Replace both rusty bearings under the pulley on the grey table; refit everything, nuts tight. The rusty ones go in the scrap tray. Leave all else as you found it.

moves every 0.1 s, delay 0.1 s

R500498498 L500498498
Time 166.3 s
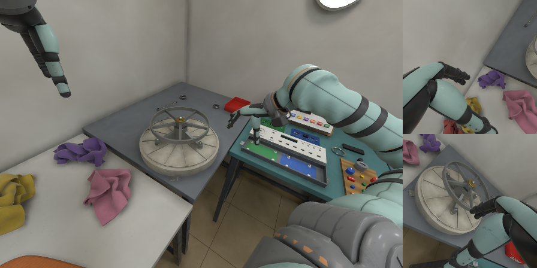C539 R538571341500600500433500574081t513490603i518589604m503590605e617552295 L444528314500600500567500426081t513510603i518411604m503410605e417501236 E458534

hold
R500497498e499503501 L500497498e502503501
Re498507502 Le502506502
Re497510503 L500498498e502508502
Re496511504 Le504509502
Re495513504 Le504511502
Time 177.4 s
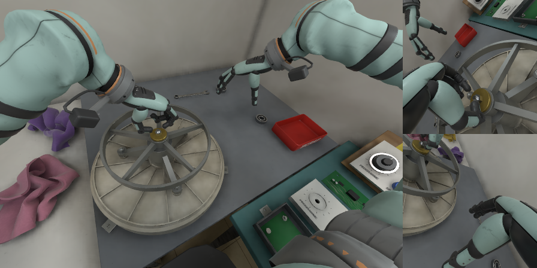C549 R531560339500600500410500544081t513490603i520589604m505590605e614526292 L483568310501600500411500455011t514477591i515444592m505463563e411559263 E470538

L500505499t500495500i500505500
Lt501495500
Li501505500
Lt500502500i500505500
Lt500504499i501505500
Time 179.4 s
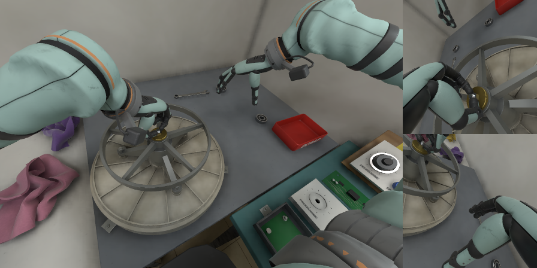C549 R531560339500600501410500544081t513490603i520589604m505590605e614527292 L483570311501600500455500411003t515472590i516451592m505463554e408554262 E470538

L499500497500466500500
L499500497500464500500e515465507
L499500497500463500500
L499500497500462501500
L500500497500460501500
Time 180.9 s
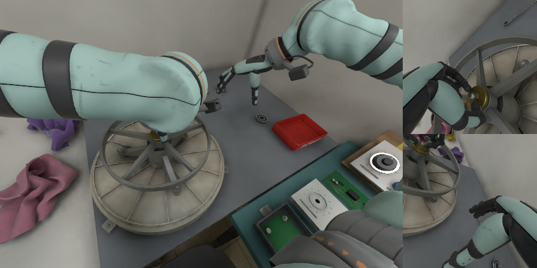C549 R531560339500600500410500544081t513490603i520589604m505590605e614526292 L482571310500600500561500421012t515479591i515444592m505464557e427517265 E470538

L501498499500526500500m500500504
L501499499500547500500m500500503e459559500
L499499500500556499500m500500502
L498499500500558499500
L499499500501558500500e482562490
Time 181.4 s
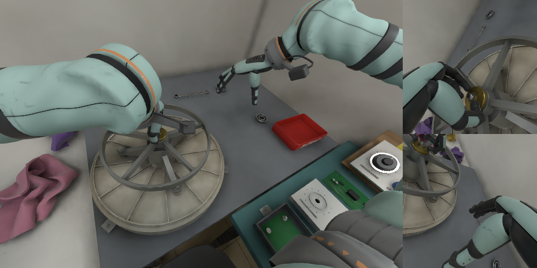C549 R531559339500600500410500544081t513490603i520589604m505590605e614526292 L483570310500600499494499400011t514477590i515444592m505464562e413538265 E470538

L501499500501558500500
L501499499500558499500e505538498
L501499499500559499500t500498500i500504499
L501499500501558499500t500495500i500506499e521512510
L501498499501554499500
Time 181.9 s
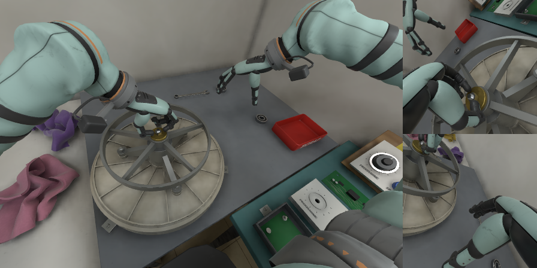C549 R531560339500600501410500544081t513490603i520589604m505590605e614527292 L483571311500600499408500462009t514476590i515446592m505464562e411561263 E470538

L501498498501533500500i500505500
L500498498501511500500t500500501i500505500
Lt500503500i501505500
L500499498500496501500t500501499i500501499
L499500499500475501500t501497498i501503498m500500499e490505494
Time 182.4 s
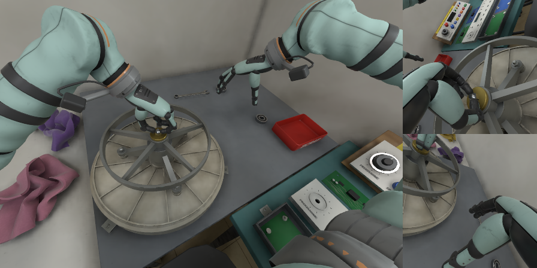C549 R531560339500600501410500544081t513490603i520589604m505590605e614526292 L483570310501600500400501501004t514475591i515452592m505464562e417561266 E470538

L497499499500453501500m500500498
L497498498500444500500i500503499e478495489
R499498498 L498499497501442500500t500497499i500505498m500500498
L498499497501441500500t500496499i501506497m500500497e491471499
L499499498501441499500i501507496
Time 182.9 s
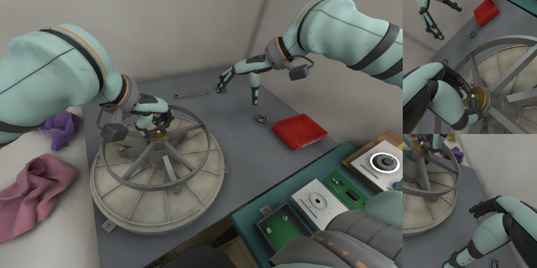C549 R531559339500600500410500544081t513490603i520589604m505590605e614526292 L483570310499600499439499421003t515473589i515451592m505464559e409557262 E470538

L499499497501442500500t501496499i502508496m500500498
L499499497500442500500t501496499i501506497
L500499497500441500500t500499500i500502499
L499499497500446501500t500501500i500499500m500500501e546441504
L499499497501467501500t500502500i500499500
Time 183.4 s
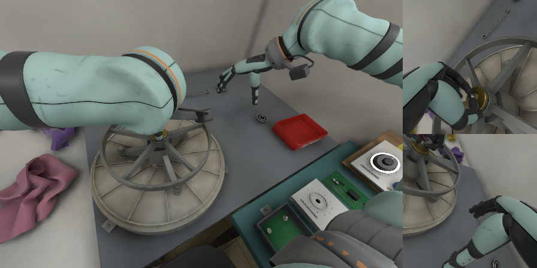C549 R531559339500600500410500544081t513490603i520589604m505590605e614526292 L483570310501600499544499410003t514472589i515451592m505464557e419526265 E470538

L499499498501493501500t500503500i500498500
L499499499500523500500t499503500i499498500e480528502
L499499499500546500500t499503501i499496500
L498499499500556500500t500501500e461571496
L499498500500559500500i499497499m500500501
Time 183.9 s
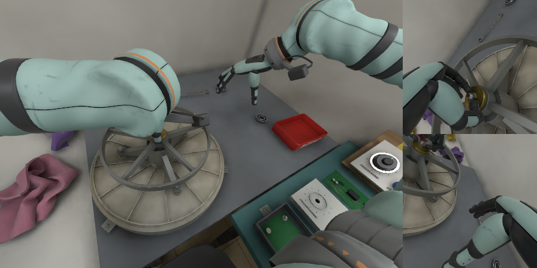C549 R531559339500600500410500544081t513490603i520589604m505590605e614526292 L483571310500600499517499401009t514476589i515446592m505464558e417529265 E470538

L500498500501559500500t501500501i500498500m500500502
L501498500501558499500t500501501i500499500m500500503
L501499500500558499500t500501501m500500503e505539498
L500499500501559500500t500498501i500503500
L500499499501558499500t500495500i500505500e521513510
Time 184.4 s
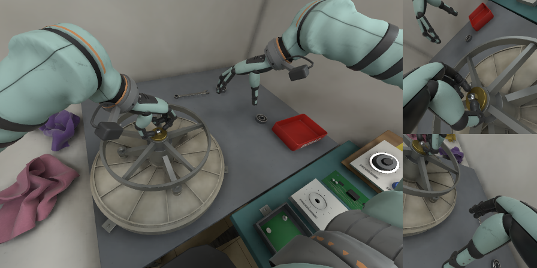C549 R531560339500600501410500544081t513490603i520589604m505590605e614527292 L483571311500600499419499442010t514477590i514444592m505464561e409559262 E470538

L501498498501554499500m500500501
L501498498501534500500i501505500
Lt500503500i501505500
L500499498i501505500
L500499498500496500500t500501500i500501499
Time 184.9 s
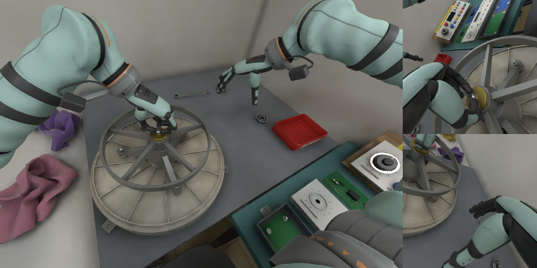C549 R531560339500600500410500544081t513490603i520589604m505590605e614526292 L483570310500600500400500502004t514474590i515451592m505464562e417561266 E470538

L498499499500475500500t501496498i501504497m500500499
L497499499500453501500t501492496i501507495m500500497e479503488
L497498498500444500500t501492496i501508495
L498498498501442500500t501492497i502510495m500500497e484483493
L498499497501441500500m500500497
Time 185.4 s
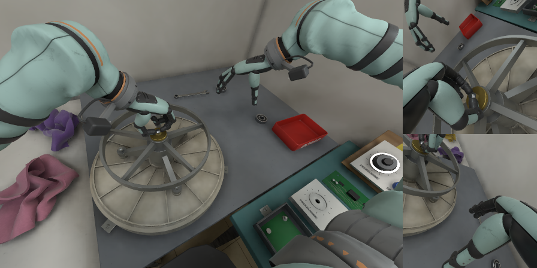C549 R531560339500600500410500544081t513490603i520589604m505590605e614526292 L483571311499600499423499437003t515473589i515451592m505464560e410560262 E470538

L499499497501441499500
L500499497500441500500m500500497e514449509
L500499496500442500500t500495498i499508495m500500498
L500499496501442500500t500498500i499503499m500500501
L500499497501445501500t500501500i500499500
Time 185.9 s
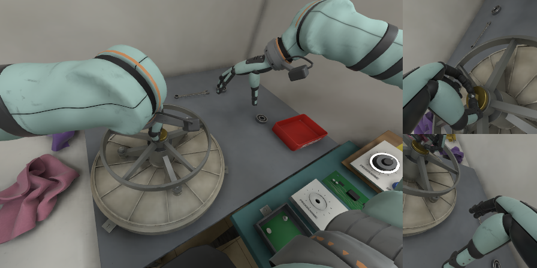C549 R531560339500600500410500544081t513490603i520589604m505590605e614526292 L483571310501600499523499403002t514472589i517451592m505464556e414534265 E470538

L499499497501466501500t501502500i501499500
L499498498501493501500t501503501i501498500
L499498499500523500500t500503500i500498499e478530502
L499499500499546499500t500504500i501496499
L498499500500556500500t500501500
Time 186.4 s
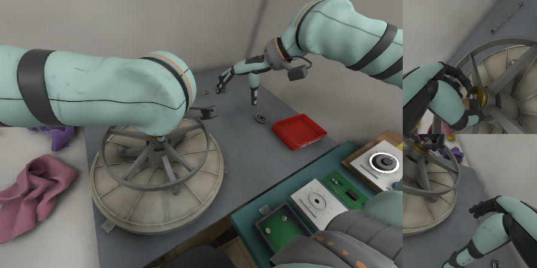C549 R530560339500600500410500544081t513490603i520589604m505590605e614526292 L482571310500600499537499407007t515475589i518448592m505464558e421523265 E470538

L499499500501558500500i500496500m500500501
L501498500501559500500t500500501i498498501m500500503e481563491
L501498500501559499500i497499500m500500504
L500499500500558499500t500501501e504540498
L500499499500558500500t500498501i498503500m500500502
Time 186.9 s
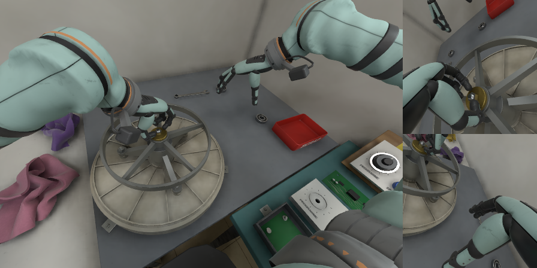C549 R531560339500600501410500544081t513490603i520589604m505590605e614526292 L483570310500600499434499425010t514476590i516444592m505464561e408555262 E470538

L501499499501559499500t500495500i499505500
L501499499501555499500e525502513
L501498498501533499500t500497500i500505500
L501498498501511500500t500503500i501505500
Li501505500
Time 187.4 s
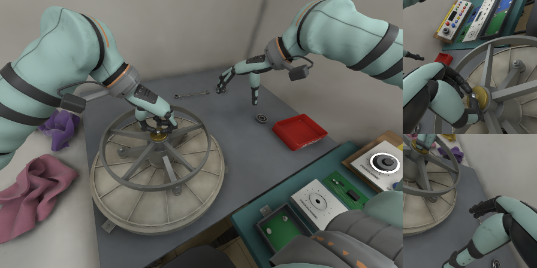C549 R531560339500600500410500544081t513490603i520589604m505590605e614526292 L483570310501600500400501501004t515473591i515450592m505464562e417561266 E470538

Lt500500499i500501499
L499499499500495500500t500496498i500504497m500500498
L498499499500475500500t501492497i501506496m500500497
L498499498500453501500e479502488
L497499498500444500500m500500497
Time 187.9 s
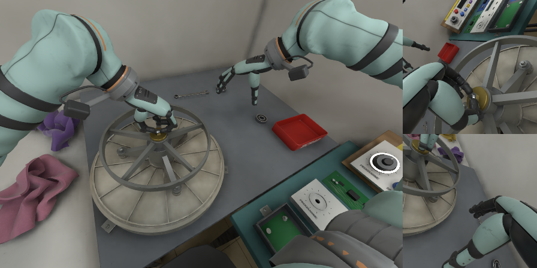C549 R531560339500600500410500544081t513490603i520589604m505590605e614526292 L483570311500600500403499476003t515474590i515451591m505464560e415561265 E470538

L498499497500442500500t501493497i502508495e483483493
L499499497500441500500m500500497
L499499497501441499500
L500499496501441500500i501509495m500500497e514449508
L500499496500442500500t500495498i500507496
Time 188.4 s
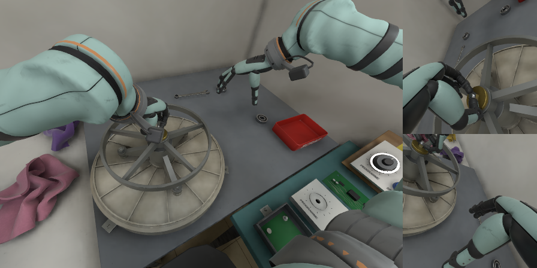C549 R531560339500600500410500544081t513490603i520589604m505590605e615526292 L483570310500600499479499402003t515473589i516451591m505464556e409547262 E470538

L500499497500442500500t500498500i500503499m500500501
L500499497501445501500t500501500i501500500
L500499497501466501500t500502500i500499500
L500498498501492501500t500503501i500498500
L499499499500523500500t500503501i500498500e479529502
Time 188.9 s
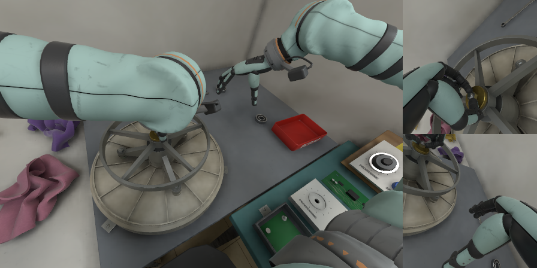C549 R531560339500600500410500544081t513490603i520589604m505590605e614526292 L482571310500600500559500419005t514474589i516449592m505464556e425518265 E470538

L499499499500547499500t500503500i501497499
L498499500500556499500t500501500i501497500
L499498500501558500500i500497500m500500501e470570492
L500498500501558500500i499498500m500500503
L501499500501559500500t500501501m500500504
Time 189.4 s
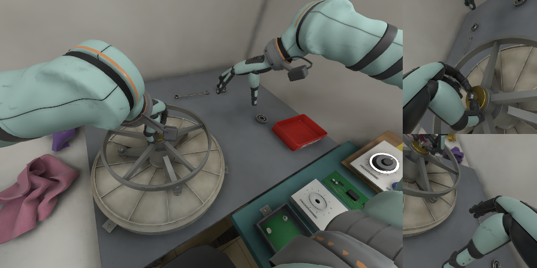C549 R531560339500600501410500544081t513490603i520589604m505590605e615526292 L483571310500600499472499404009t514476590i516445592m505464557e410544264 E470538

L501499500501558499500i499500500m500500504e504540498
L500499500500558499500t500498501i499503500m500500503
L500499499500558500500t501495500i500505500e521513510
L501498498501554499500i500505500
L501498498501534499500t500497500i500505500
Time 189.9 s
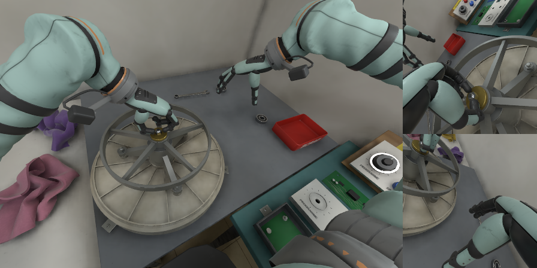C549 R531560339500600501410500544081t513490603i520589604m505590605e615526292 L483571310500600499402500482006t515474591i515448592m505464562e414561264 E470538

Lt500503500i501505500
Li501505500
L499499498500496501500t500500499i500501499
L498499499500475501500t500495498i500504497m500499498
L498499499500453501500t500491496i501507495m500500497e479503488
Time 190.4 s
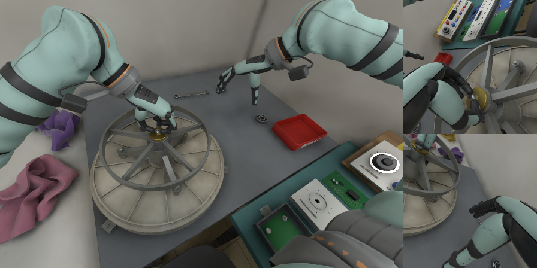C549 R531560339500600501410500544081t513490603i520589604m505590605e614526292 L483570310500600499400500494005t515475590i515452592m505464562e417560266 E470538

L497499498501444500500i502508495
L498499498501441500500t501491497i502509495m500500497e483483493
L498499497501441500500
L499499497501442499500i501510495m500500497
L500499497500441499500e514449508
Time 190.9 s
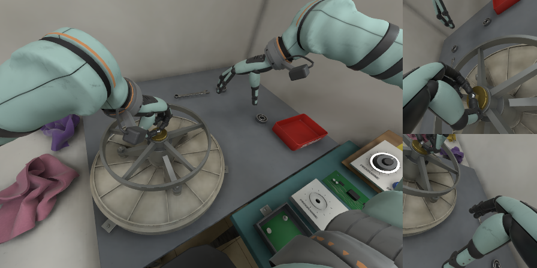C549 R531559339500600500410500544081t513490603i520589604m505590605e614526292 L483570310499600499458499409003t515473590i516451592m505463558e408552262 E470538

L500500497500441500500t501494498i502507497
L500500497501441501500t500498499i501503499m500500501
L500499497501445501500t500501500i501499500
L500499498501466500500t500502500i500499500
L499499498501493500500t500503501i500498500
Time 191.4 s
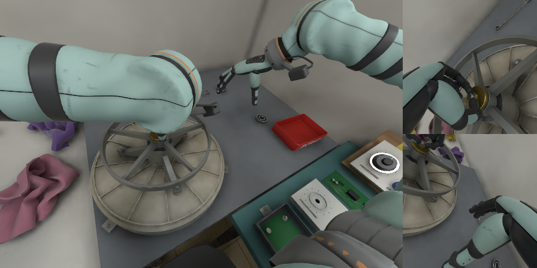C549 R531560339500600500410500544081t513490603i520589604m505590605e614526292 L483570310500600500557500418004t514473589i516449592m505464557e424519265 E470538

L498499498500523500500t500503501i500498500e478529502
L498498499500546500500t500503500i499496499
L499498500500556500500
L500498500500559500500t500501500i499497500m500500501e469571492
L501499500501559499500m500500503
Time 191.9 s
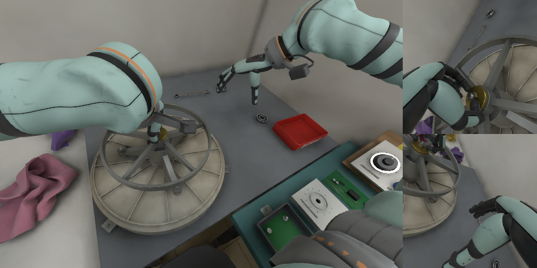C549 R531559338500600501410500544081t513490603i520589604m505590605e615526292 L483570310500600499494499400010t514477590i515445591m505464557e413535264 E470538

L501499500501558499500m500500504
L500499500501558499500e503538498
L500499500501558499500t500498501i500503500m500500503
L501499499500558500500t500496501i500505500e521513510
L501498498500555500500t500496500i500505500
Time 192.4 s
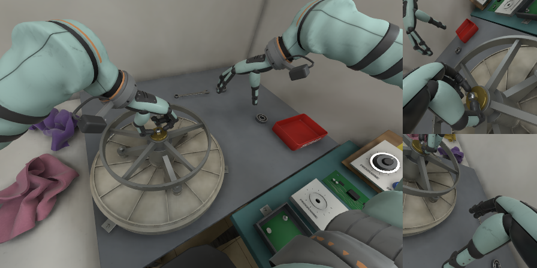C549 R531559339500600501410500544081t513490603i520589604m505590605e615526292 L483570310500600499408500461009t514476591i515446592m505464562e410560262 E470538

L501498498501534499500t500497500i500505500
Lt500502500i501505500
Li501505500
L499499498500496501500t500500499i500502499
L499499499500475501500t501495498i501504497m500500498
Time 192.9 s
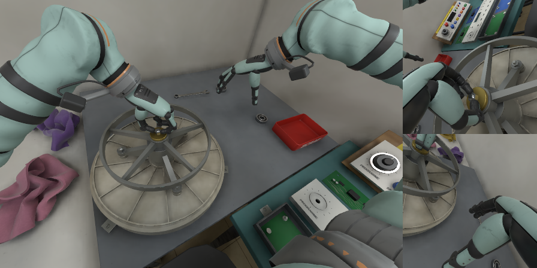C549 R531559338500600501410500544081t513490603i520589604m505590605e614526292 L484570310501600499400501501005t514475591i515451593m505464563e417560266 E470538

L498499499500453501500t501492496i501507495m500500497e479503488
L497499498501444500500t501491496i502508495
L498499498501441500500t501491497i502510495m500500497e483483492
L498499497500441499500m500500497
L499499497500442499500
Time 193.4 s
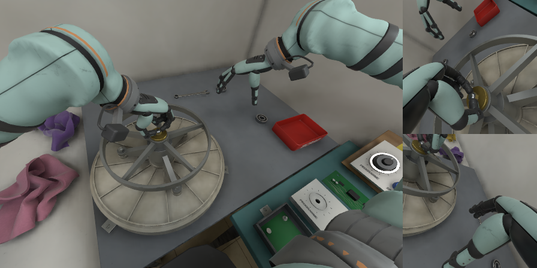C549 R531560339500600501410500544081t513490603i520589604m505590605e614526292 L483571311499600499439499421003t514473590i516451592m505464559e408556262 E470538

L500499496501441500500m500500497e515448509
L500499496501441500500t501494497i501508496m500500498
L500499496500441500500t500498499i500503499m500500501
L500499497501445501500t500501500i500499500
L500498498502466501500t500502500
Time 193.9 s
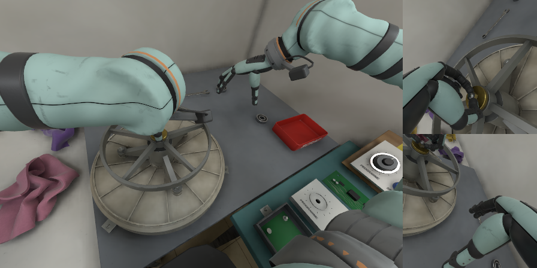C549 R531560339500600500410500544081t513490603i520589604m505590605e614526292 L483571310501600499544499410003t514473590i517451592m505464557e419526265 E470538

L499498498501488500500t500502500i500498500
Lt500503500i500498499
Lt500504500i499494499m500500501
Lt500502501m500500503
L501498498500504501500i498497500m500500503
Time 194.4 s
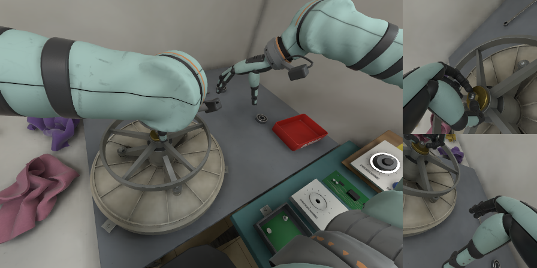C549 R531559339500600500410500544081t513490603i520589604m505590605e614526292 L482570310501600500561500421010t514477590i516446592m505464558e427516265 E470538

L501498499500525500500m500500503e475531502
L500499500500547499500
L498500500500556499500
L498499500500558500500e469570492
L500498500501559500500
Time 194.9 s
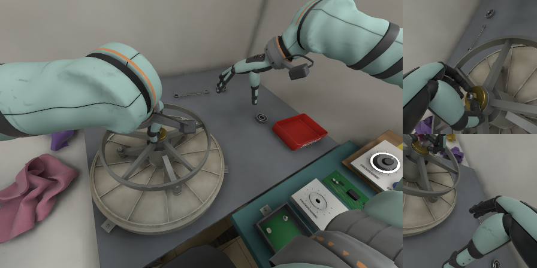C549 R531559339500600500410500544081t513490603i520589604m505590605e614526292 L483570310500600499495499400011t514477591i514444592m505464562e413535264 E470538

L501498500501559499500
L501499499501558499500e503540498
L500499500501558499500t501497500i501503500m500500501
L500499500500558500500t501495500i501505500e521513510
L501499498500554500500i501505500
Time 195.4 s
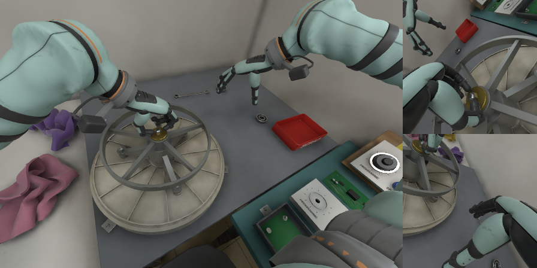C549 R531559339500600501410500544081t513490603i520589604m505590605e614526292 L483570311500600499408500462009t514476591i515445592m505464562e410560262 E470538

L501499498501533499500i500505500
L501498498501511499500t499503500i500505500
Lt500503499i500501499
L499498498500496501500t500498498i500503498m500500499
L498499499500475501500t501493497i501506496m500500497
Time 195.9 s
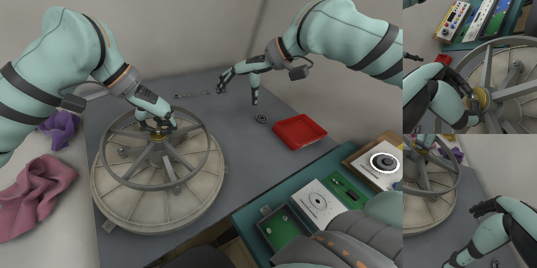C549 R531560339500600501410500544081t513490603i520589604m505590605e614526292 L484570310501600500400501501006t514476591i515450592m505464563e417560266 E470538

L498499499500453501500t501495498i501504498e479502488
L498498498500444500500t500498499m500500497
L498499498501442499500t500497499i501504498m500500497e483482493
L498499497501441500500t500496499i501506497
L499499497500441500500t501495498m500500497e502458504
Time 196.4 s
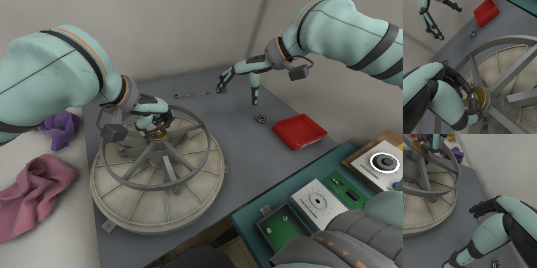C549 R531559339500600500410500544081t513490603i520589604m505590605e614526292 L483570310500600499439499421004t514473590i516450591m506464558e408556262 E470538

L499498497500441500500t501495498i501508496
L499498497501442500500i501506497
L500499497501442500500t500499500i500502499m500500501
L500498497501445501500t500501500i500499500e548442505
L499497498501465501500t500502500i500498500
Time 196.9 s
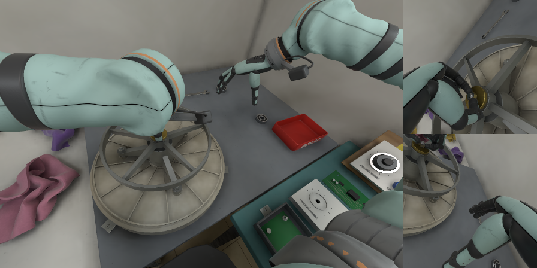C549 R531560339500600500410500544081t513490603i520589604m505590605e614526292 L483571310501600499543499410003t514473589i515450591m506464556e419526265 E470538

L499498498501492500500t500502500i500498500
L499499498500523500500t500503501i500498500
L499499499500547500500t500503500i500497500
L499499500500556500500t500501500e458570496
L499498500501558500500i500497500m500500502
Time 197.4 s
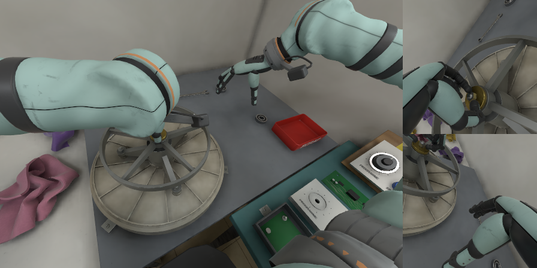C549 R531560339500600500410500544081t513490603i520589604m505590605e614526292 L483571310500600499516499401009t514477590i515446592m506464557e417528265 E470538

L500498500501558499500m500500503
L501499500500559500500t500500501i499499500m500500504e492552493
L501499500500558500500
L501499500500558499500t500498501i500503500m500500503
L501499499501559499500t501495500i501505500e521515510
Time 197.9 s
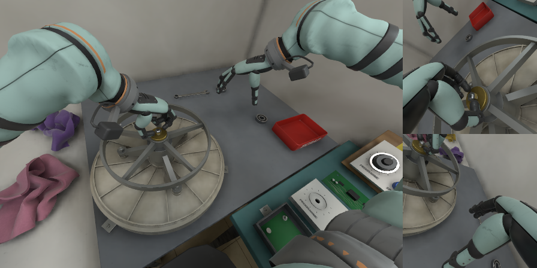C549 R531560339500600501410500544081t513490603i520589604m505590605e614526292 L483570311499600499419499442010t514477590i514444592m506464561e409557262 E470538

L501499498501555499500i501505500
L501499498501533500500t500499500i500505500
L501498498501511500500t499503500i500505500
Lt500502500i500501500
L499498498500496501500t500497498i500502498m500500499
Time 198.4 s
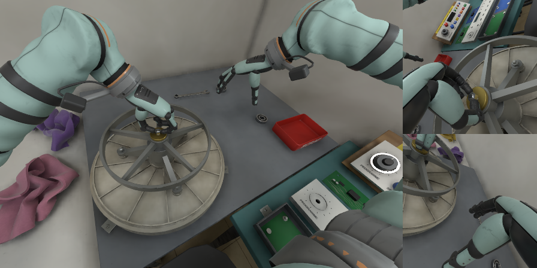C549 R531560339500600500410500544081t513490603i520589604m505590605e614526292 L484570310501600500400501502006t514475591i515451592m506464563e417560266 E470538

L498499499500475501500t501493497i501505496m500500497
L498499499500453501500t501495498i501504498e479503488
L498498498500443500500t501497499m500500497
L498498498501441499500i501504498m500500497e483482492
L498499498501441500500t501496498i501506497
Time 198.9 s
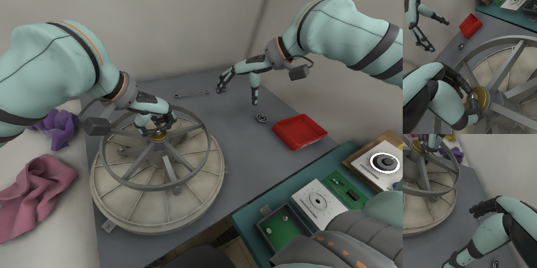C549 R531559339500600500410500544081t513490603i520589604m505590605e614526292 L483570310500600499423499436004t515474590i515451592m506464559e409558262 E470538

L499499497500441500500t500495498m500500497e504458505
L499499497500442500500t500494498i501508496
L500499497501442500500t500495498i501506497
L500498497501441501500t501499499i501501499m500500501
L499497497501445501500t501501500i500498500
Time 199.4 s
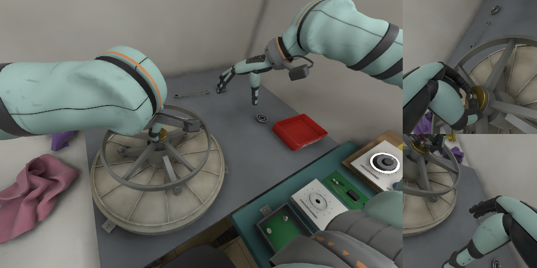C549 R531560339500600500410500544081t513490603i520589604m505590605e614526292 L483571310501600499523499403003t514473589i515451591m506464556e414533264 E470538

L499497497501466501500t501502500
L499497498501493501500t500503500i499498500e507495501
L498498499500523500500t500503500i500498500
L498499500500546499500i500497500
L499499500500556499500i500496500m500500501e458570496
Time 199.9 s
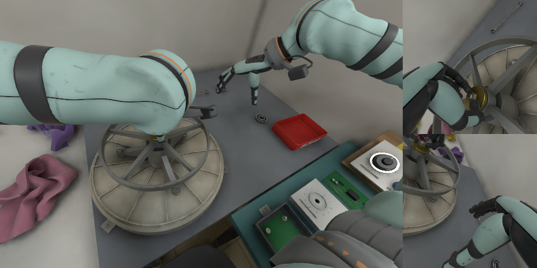C549 R531560339500600500410500544081t513490603i520589604m505590605e614526292 L482570310500600499537499407008t514476589i515447591m506464557e422521265 E470538

L500499499501558500500t500500501m500500503
L501499500501558500500t500500501m500500504
L501498500501559500500i499500500e493552494
L501499500501559500500m500500502
L500499500500558500500t500497500i500502500m500500502e513527504
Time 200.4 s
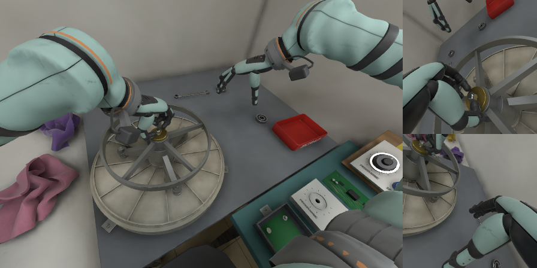C549 R531560339500600501410500544081t513490603i520589604m505590605e614526292 L483570310500600499433499426010t514477590i514444591m506464561e408554262 E470538

L501499499500558499500t500495500i500505500
L502499498500555499500
L501498498501534500500t500501500i501505500
L501498498501511500500t500503500i501505500
Li501505500
